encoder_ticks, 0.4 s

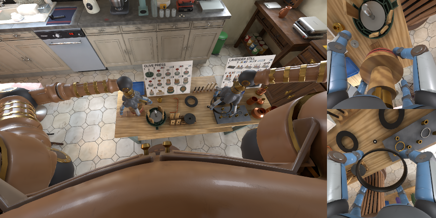R joints 80 105 -131 129 74 -49 -146, 421 -463 1021, 0 0 -100, -96 -27 0, 140, tips 0 -79 179, 79 0 179, 0 80 179, -80 0 179. L joints 52 73 -115 126 61 -81 98, 481 155 982, 0 0 -100, -95 -30 0, 93, tips 0 57 178, 116 0 177, -1 -56 179, -116 0 177. Torso joints 521. Base. Camera 97 -8 1743, 42 -4 -91, -11 -99 0
2956,3237,556,3515,2890,1488,388,140,0,-79,179,79,0,179,0,80,179,-80,0,179,2635,2875,742,3477,2744,1122,3159,93,0,57,178,116,0,177,-1,-56,179,-116,0,177,521,0,0,2048

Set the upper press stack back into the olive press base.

2957,3237,556,3516,2889,1488,388,125,-1,-61,178,45,3,175,-2,43,175,-42,3,174,2523,2845,787,3483,2749,1070,3260,79,0,24,166,115,0,177,0,-10,159,-116,0,177,521,0,0,2048
